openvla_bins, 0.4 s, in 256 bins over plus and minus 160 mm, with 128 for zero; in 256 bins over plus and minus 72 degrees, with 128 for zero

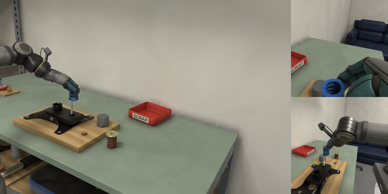R -276 -26 965, 31 57 76, 82 24 -51, 29, tips 13 19 104, 17 61 106, 3 60 105. Base. Camera 493, 7 -94 -34

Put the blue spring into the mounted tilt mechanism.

126 128 131 127 128 128 45 128 128 128 128 128 128 128 128 128 128 128 128
